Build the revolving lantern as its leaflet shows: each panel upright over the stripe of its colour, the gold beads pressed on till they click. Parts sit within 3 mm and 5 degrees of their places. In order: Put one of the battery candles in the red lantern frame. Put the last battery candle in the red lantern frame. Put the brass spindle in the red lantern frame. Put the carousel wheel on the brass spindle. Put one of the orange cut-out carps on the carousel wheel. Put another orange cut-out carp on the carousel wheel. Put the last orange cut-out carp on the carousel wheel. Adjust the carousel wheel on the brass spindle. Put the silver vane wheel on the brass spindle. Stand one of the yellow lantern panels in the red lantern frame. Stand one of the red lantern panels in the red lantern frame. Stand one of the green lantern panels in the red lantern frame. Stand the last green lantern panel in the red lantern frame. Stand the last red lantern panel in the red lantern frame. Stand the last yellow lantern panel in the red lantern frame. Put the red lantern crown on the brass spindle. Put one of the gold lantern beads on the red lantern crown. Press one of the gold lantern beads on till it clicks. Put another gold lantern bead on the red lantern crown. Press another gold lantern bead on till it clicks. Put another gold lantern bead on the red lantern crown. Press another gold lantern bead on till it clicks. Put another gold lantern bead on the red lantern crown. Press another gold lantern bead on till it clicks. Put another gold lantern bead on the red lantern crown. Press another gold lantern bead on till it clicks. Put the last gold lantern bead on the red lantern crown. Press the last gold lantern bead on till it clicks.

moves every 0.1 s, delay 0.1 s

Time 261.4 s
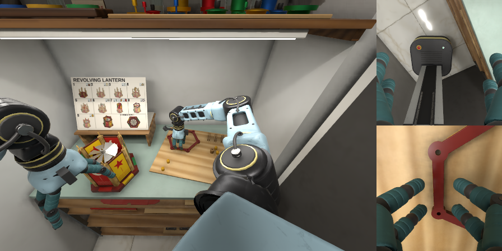C539 R488654394500600500520500598032t519476631i519524631m481524631r481476631e544566352 L436587294500600500550500587112t519566631i519434631m481434631r481566631e413544222 E440539

R500525499t500506500i500494500m500494500r500506500
R500518498t500512500i500488500m500488500r500512500
Rt500505500i500496500m500496500r500504500
Rt500508497i500488496m500488496r500513496
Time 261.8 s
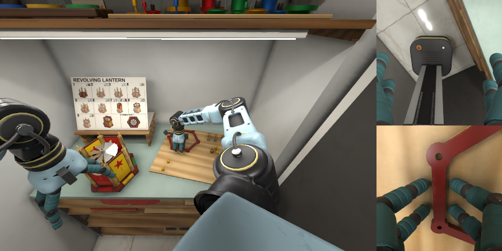C539 R488660394500600500520500598018t518483631i519517631m481517631r481482631e542568353 L436587294500600500550500587112t519566631i519434631m481434631r481566631e413544222 E440539

Rt500517492i500475488m500475488r500527487
Rt500525487i500464478m500463477r500538477
R501501501t500524488i500467479
R500494499501499500500m500468479r500536477
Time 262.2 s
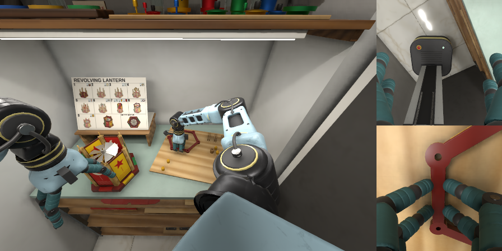C539 R488660394500600500521500598009t518486629i519512629m481511629r481486630e541568353 L436587294500600500550500587112t519566631i519434631m481434631r481566631e413544223 E440539

R497483496501496500500t500523488
R491468488501490500500
R485454479501484500500r500535478
R480443470500478500500
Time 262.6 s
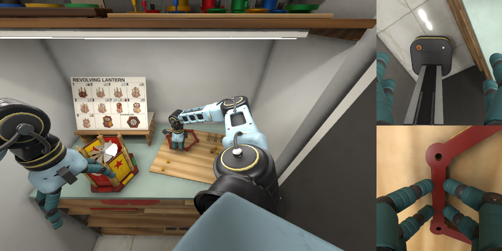C539 R486653391500600501513499599009t518487629i519512629m481512629r481486630e544565352 L436587294500600499550500587112t519566631i519434631m481434631r481566631e413544221 E440539

R477436466500474500500
R475433464500471500500
R474432463499470500500
R473433462499469499500
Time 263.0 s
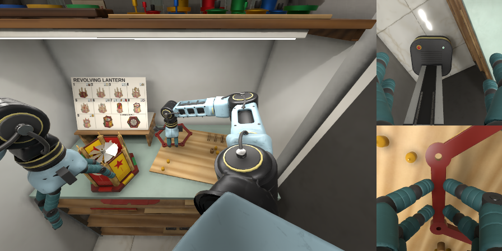C539 R479634381499600501484499599009t518487629i519512629m481512629r481486630e548561352 L436587294500600500550500587112t519566631i519434631m481434631r481566631e413544222 E440539

R472434460499467499500
R469437456500465499500
R467442454500463499500
R468452455500464499500
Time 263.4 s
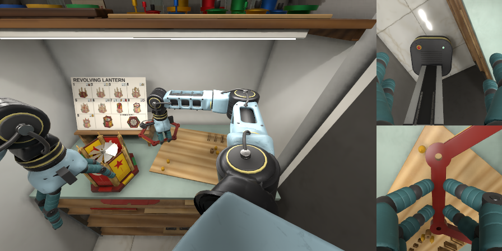C539 R469614368500600501450499587009t518487629i519512629m481512629r481486630e545559353 L436587294500600500550500587112t519566631i519434631m481434631r481566631e413544222 E440539

R471463459499467499500e472495507
R476476466499473500500
R482486474499480500500
R489493483500487500500
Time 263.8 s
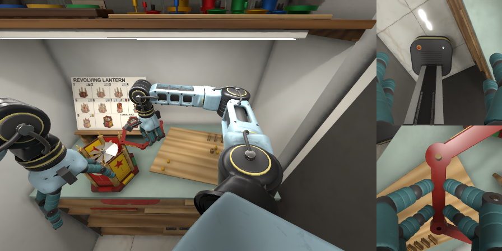C539 R461605357500600500426500567009t518487629i519512629m481512629r481487630e537558355 L436587294500600500550500587112t519566631i519434631m481434631r481566631e413544222 E440539

hold
hold
hold
R500499498500500501500
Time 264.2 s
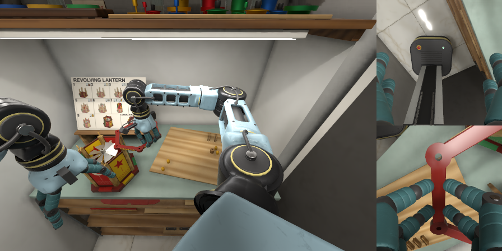C539 R460605355501600500422500562009t518487629i519512629m481512629r481487630e536558355 L436587294500600500550500587112t519566631i519434631m481434631r481566631e413544222 E440539

hold
hold
B501500501
B508502509
B520506523
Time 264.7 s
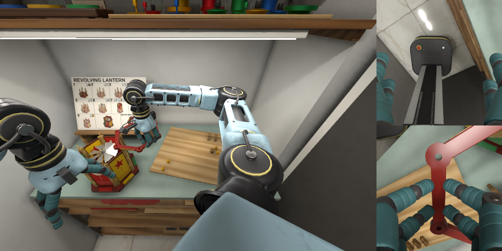C539 R459604355500600500422500562009t518487629i519512629m481512629r481487630e535558355 L436587294500600500550500587112t519566631i519434631m481434631r481566631e412544222 E440539

B532509538
B539512546
B540512547
B534510539
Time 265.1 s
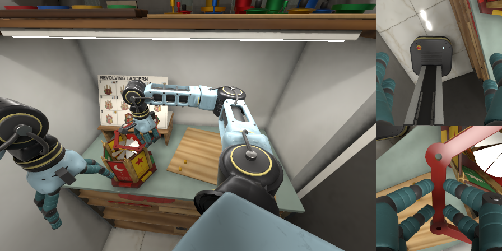C539 R459605355500600500422500562009t518487629i519512629m481512629r481487630e536558354 L436587294500600500550500587112t519566631i519434631m481434631r481566631e413544221 E440539

B522506526
hold
hold
hold
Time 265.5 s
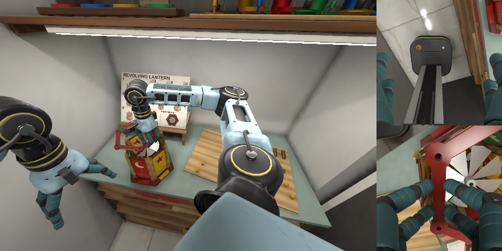C539 R461604355500600500422500562009t518487629i519512629m481512629r481487630e538558354 L437587294500600500550500587112t519566631i519434631m481434631r481566631e414544222 E440539

hold
hold
hold
hold
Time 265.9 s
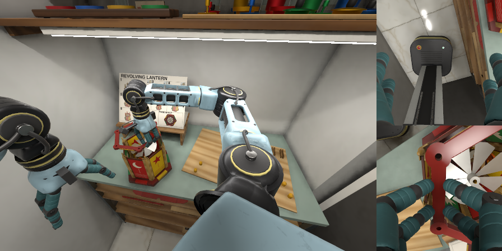C539 R460605355500600500422500562009t518487629i519512629m481512629r481487630e536558355 L436587294500600500550500587112t519566631i519434631m481434631r481566631e413544222 E440539

hold
hold
hold
hold
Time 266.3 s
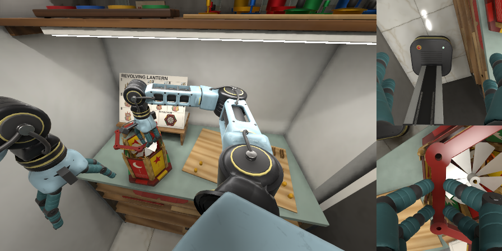C539 R460605355500600500422500562009t518487629i519512629m481512629r481487630e536558355 L436587294500600500550500587112t519566631i519434631m481434631r481566631e412544222 E440539

R500504499501500501500
R501507499502500503500
R502507499
R501504499502500502500
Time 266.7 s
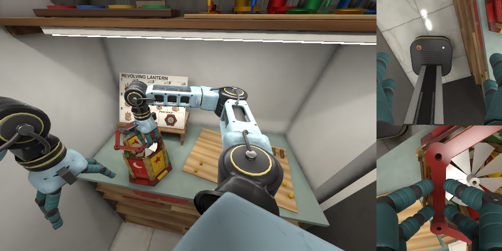C539 R460606355498600501422498562009t518487629i519512629m481512629r481487630e537558354 L436587294500600500550500587112t519566631i519434631m481434631r481566631e413544222 E440539

hold
hold
hold
hold
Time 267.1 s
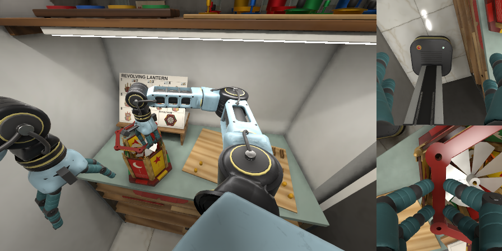C539 R460607356498600502422497562009t518487629i519512629m481512629r481487630e537558354 L436587294500600500550500587112t519566631i519434631m481434631r481566631e413544222 E440539

R506500495
R511501491
R515501488
R515502487
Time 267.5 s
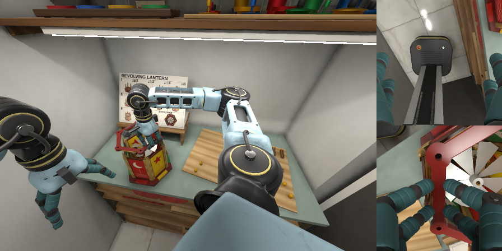C539 R462607354498600502422497562009t518487629i519512629m481512629r481487630e540558354 L436587294500600500550500587112t519566631i519434631m481434631r481566631e413544222 E440539

R512502490
R508504493
R504505497
R502506498
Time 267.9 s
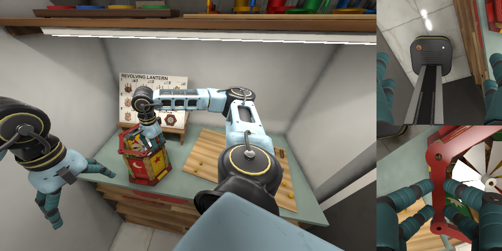C539 R465609352498600502422497562009t518487629i519512629m481512629r481487630e543558354 L436587294500600500550500587112t519566631i519434631m481434631r481566631e413544222 E440539

R501507498
R500508498
R500509498500500500500
R500510499
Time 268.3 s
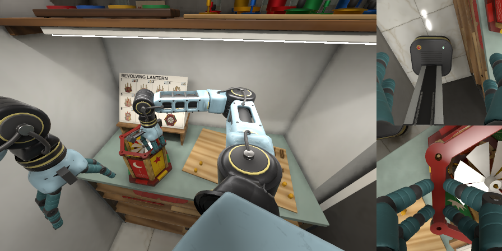C539 R465611352498600502422497562009t518487629i519512629m481512630r481487630e543559353 L436587294500600500550500587112t519566631i519434631m481434631r481566631e413544222 E440539

R500510499
R501510499
R501507498
hold
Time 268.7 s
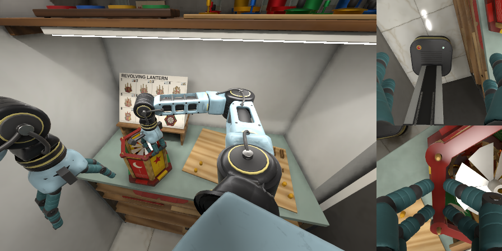C539 R465615352498600502422497562009t518487629i519512629m481512630r481487630e543559353 L436587294500600500550500587112t519566631i519434631m481434631r481566631e413544222 E440539

hold
Rt500522489i500467478m500467478
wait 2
Rt500512495i500482491m500482491r500519491
Rt500501500i500501500m500501500r500501500
Rt500498500i500502500m500502500r500498500
Rt500496500i500503500m500503500r500496500
R500501499
hold
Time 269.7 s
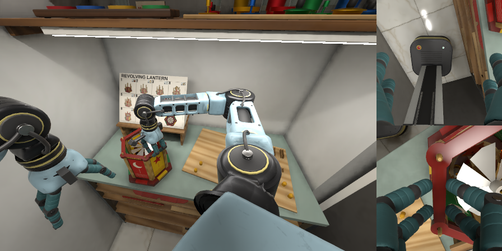C539 R465615352498600502422497562016t518484629i519516630m481516630r481484630e543559353 L436587294500600500550500587112t519566631i519434631m481434631r481566631e413544222 E440539

Rt500499500i500503500m500503500r500498500
Rt500498501i500504501m500504501r500497501 L501499498
R502494499500501500500t500497501i500504501m500504501r500497501
R505486499500504500500t500497501i500503501m500503501r500497501
R514477501500511500500i500502501m500502501
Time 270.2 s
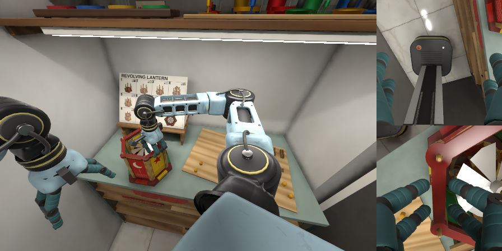C539 R465615352498600502422497563023t518481630i519520630m481519631r481480630e543559353 L436587294500600500550500587112t519566631i519434631m481434631r481566631e413544222 E440539

R525470502500519500500
R536475504499528500500t500498500i500502500m500502500r500498500
R546488505499535499500t500498501m500502500
R550508506499539499500
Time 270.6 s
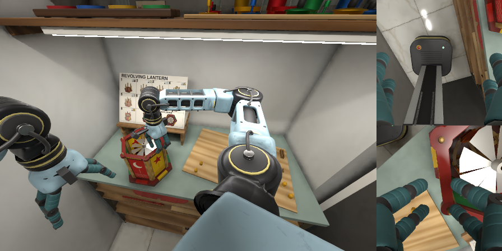C539 R473607353498600502437497577027t518479630i519521631m481521631r481478631e552557351 L436587294500600500550500587112t519566631i519434631m481434631r481566631e413544222 E440539

R550527506499540499500i500501500
R548544505499538499500
R544556505499536499500
R542564504499533500500e525496483
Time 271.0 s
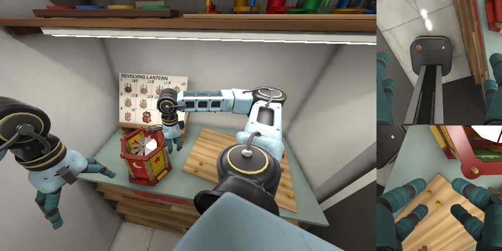C539 R488616355499600501474498597029t518477631i519522631m481522631r481478631e565554344 L436587294500600500550500587112t519566631i519434631m481434631r481566631e412544222 E440539

R541567504499532500500e517498487
R538566504500529500500e513499491
R534562503500525500500
R527552502500520500500
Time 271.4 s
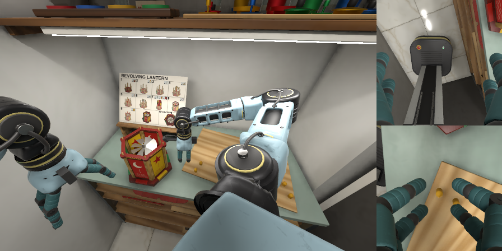C539 R500636357500600500508500600029t518477631i519522631m481522631r481477631e569554341 L436587294500600500550500587112t519566631i519434631m481434631r481566631e412544222 E440539

R520541501500515500500
R513527500500510500500
R507515499
R504506499
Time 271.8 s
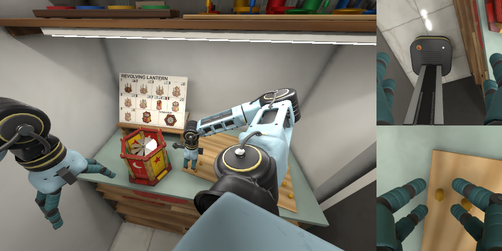C539 R506650358500600499524500597029t518477631i519522631m481522631r481477631e569554341 L436587294500600500550500587112t519566631i519434631m481434631r481566631e412544222 E440539

hold
R501499499501500500500
R500499499
hold
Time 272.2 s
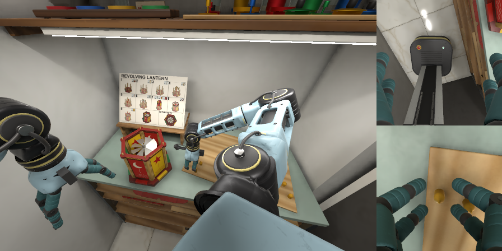C539 R506651358500600500525500597029t518477631i519522631m481522631r481477631e569554341 L436587294500600500550500587112t519566631i519434631m481434631r481566631e412544222 E440539

hold
R501508499
R501516498
R501523498
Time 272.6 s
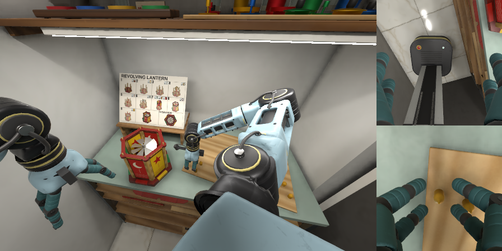C539 R506652358500600500525500597029t518477631i519522631m481522631r481477631e568555342 L436587294500600500550500587112t519566631i519434631m481434631r481566631e412544222 E440539

R500524498
R500518499
hold
hold
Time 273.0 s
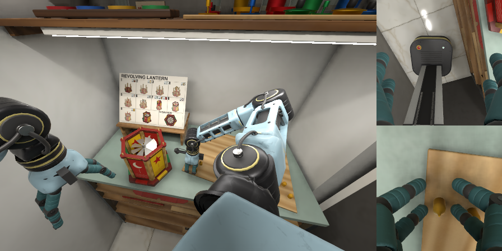C539 R506659358500600500525500597029t518477631i519522631m481522631r481477631e565556344 L436587294500600500550500587112t519566631i519434631m481434631r481566631e413544222 E440539

Rt500506500i500496500m500495500r500504500
hold
Rt500506500i500496500m500495500r500504500
Rt500504500i500496500m500495500r500504500
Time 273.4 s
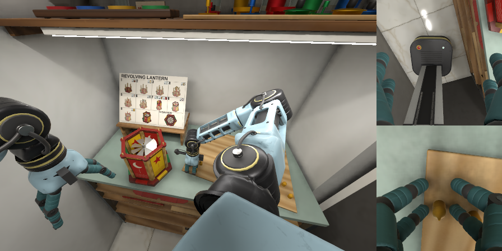C539 R506659358500600500525500597021t518482631i519520631m481519631r481480631e565556344 L436587294500600500550500587112t519566631i519434631m481434631r481566631e412544222 E440539

Ri500496500r500504500
Rt500504499i500496499m500496499r500503499
R501498499t500507497i500491497m500490496r500509497
R501494499t500499500i500499501m500499500r500502501
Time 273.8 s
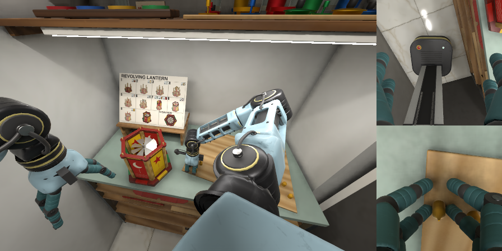C539 R506659358500600500525500597012t518487631i519515630m481515631r481484631e565556344 L436587294500600500550500587112t519566631i519434631m481434631r481566631e412544222 E440539

R501489499i500501501r500502501
R500484499
R500481499
R500480498
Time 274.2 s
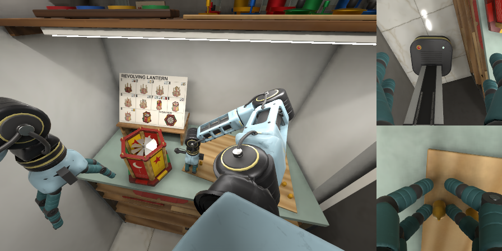C539 R507656358500600500525500597013t518485631i519514631m481516631r481484632e567555343 L436587294500600500550500587112t519566631i519434631m481434631r481566631e412544222 E440539

R500481498
R501486499r500503499
hold
hold
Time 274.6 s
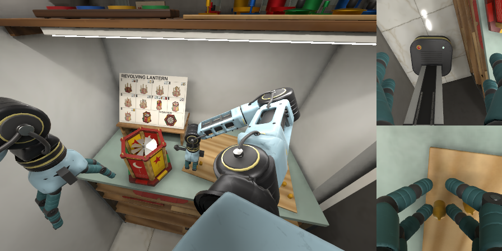C539 R506651358500600500525500597014t518485631i519515631m481516632r481485632e569554341 L436587294500600500550500587112t519566631i519434631m481434631r481566631e412544222 E440539

Rm500498499
hold
hold
R496490500500502500500m500497499
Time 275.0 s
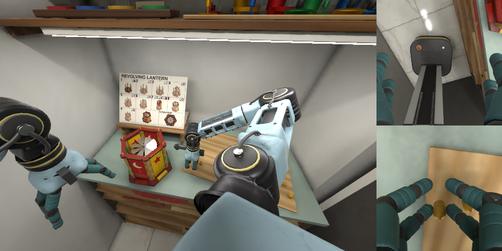C539 R507650358500600500525500597014t518485631i519515631m481516631r481485631e569554341 L436587294500600500550500587112t519566631i519434631m481434631r481566631e412544222 E440539

R491480503500504500500
R483465507500506500500r500503499
R477453510500509500500
R471444513500511500500e493506506
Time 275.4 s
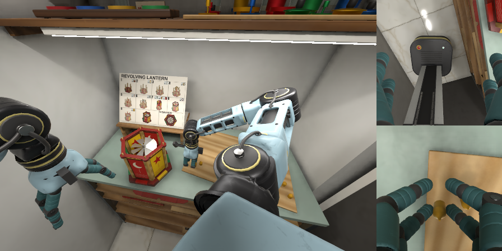C539 R503644360500600500529500596014t518485631i519515631m481516631r481485631e569553341 L436587294500600500550500587112t519566631i519434631m481434631r481566631e412544222 E440539

R467439515500513500500m500496499
R464436517500514500500
R462436518500515500500
R458440520500517499500
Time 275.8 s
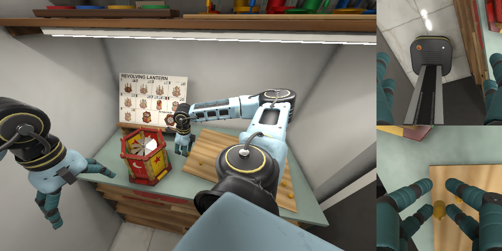C539 R493626365500600500542500591014t518485631i519515631m481515631r481485631e564555344 L436587294500600500550500587112t519566631i519434631m481434631r481566631e412544222 E440539

R453446522500519499500r500503498
R445457525500521499500
R439468528501523500500m500496499
R435479530501525500500r500503499
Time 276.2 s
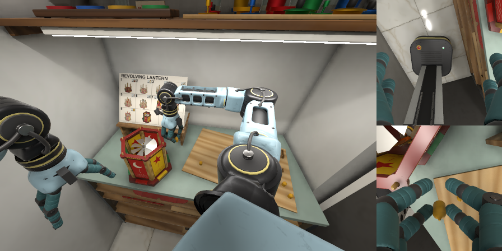C539 R479610372501600500559500581014t518485631i519515631m481515631r481485631e549557352 L436587294500600500550500587112t519566631i519434631m481434631r481566631e412544222 E440539

R434486531501526500500
R434491531501527500500e422500509
R434494531501526500500
R437496530502525500500
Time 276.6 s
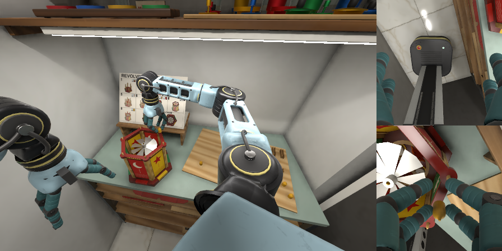C539 R459605382502600498579500561014t518485631i519515631m481515631r481485631e526558355 L436587294500600500550500587112t519566631i519434631m481434631r481566631e413544222 E440539

R441497527503523500500
R453502521503519500500
R466506515503514500500r500504500
R480506508
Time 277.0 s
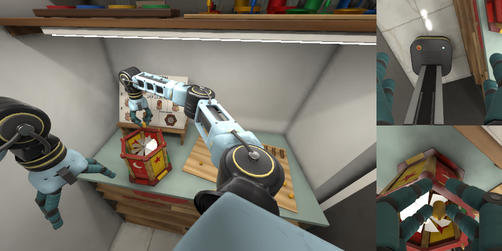C539 R441605391502600498591499541014t518485631i519515631m481515631r481485631e504557351 L436587294500600500550500587112t519566631i519434631m481434631r481566631e413544222 E440539

R490504504502504500500
R497501501
hold
Rm500496498
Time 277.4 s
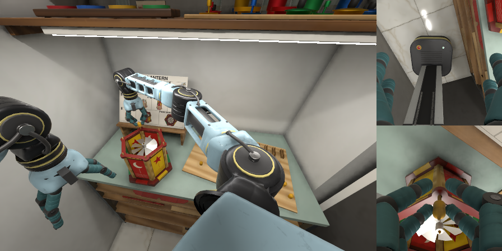C539 R437607393502600500593498536014t518485631i519515631m481515631r481485632e500557349 L436587294500600500550500587112t519566631i519434631m481434631r481566631e413544222 E440539

Rr500504498
hold
R502502498500500502500
R502505498499500503500m500496499
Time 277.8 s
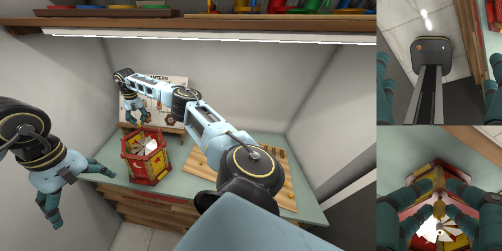C539 R437607393502600500593498536014t518485631i519515631m481515631r481485631e500557349 L436587294500600500550500587112t519566631i519434631m481434631r481566631e413544222 E440539

R502507498
R502508498r500504499
R501508498500500501500
R501508498t500496500i500505500m500501499r500499499
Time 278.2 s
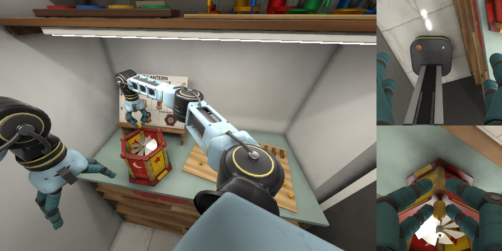C539 R438609393500600499593501536014t518485631i519515631m481515631r481485631e502558350 L436587294500600500550500587112t519566631i519434631m481434631r481566631e413544222 E440539

R501506498
Rt500496500m500502499r500498499
Rm500502500r500498499
R501498498m500503500r500497500
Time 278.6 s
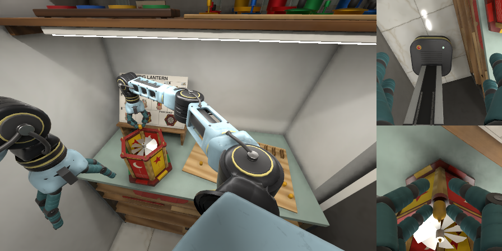C539 R438611393499600499593501536022t518481631i519519631m481517630r481484630e502559350 L436587294500600500550500587112t519566631i519434631m481434631r481566631e413544222 E440539

R501490498501500500500m500502501r500497501
R501483498t500506500i500495500m500497501r500502501
R501483498501500499500
Rt500506500m500496500r500504500
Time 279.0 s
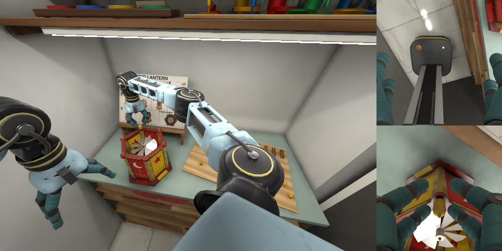C539 R438608393499600500593501536019t518483631i519518631m481517631r481482631e502558350 L436587294500600500550500587112t519566631i519434631m481434631r481566631e413544222 E440539

Rt500506500i500495500m500495500r500505500
Ri500495500m500495500
Ri500495500m500495500r500504500
Rt500502499i500498499m500498499
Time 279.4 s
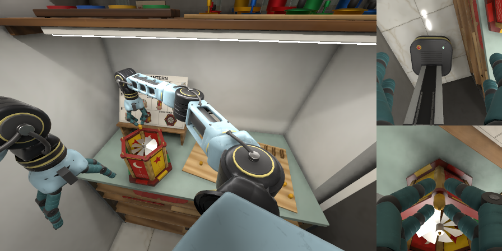C539 R438607393500600500593500536006t518490631i519512631m481512631r481487631e502557350 L436587294500600500550500587112t519566631i519434631m481434631r481566631e413544222 E440539

Rt500506498i500492497m500492497r500508497
Rt501500500i500499500m500499500r500502500
R501503498t500499501
R501507498
